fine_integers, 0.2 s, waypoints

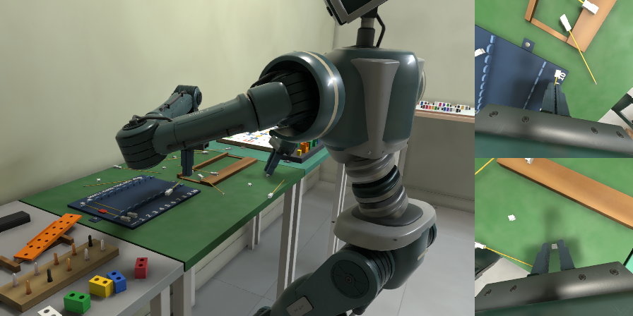R 347 -82 24, 21 31 -93, 82 -58 -1, 18. L 404 211 68, 0 0 -100, -88 -48 0, 1. Base. Camera -419 870 446, 66 -69 -30, -71 -70 4
34742,-8161,2361,-25890,-13370,-5003,1840,40393,21081,6811,-26973,16089,9,100,0,0,0

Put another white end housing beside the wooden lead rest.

34742,-8162,1261,-25878,-13370,-5007,1840,41899,24941,6612,-28789,12557,11,0,-9,-19,0
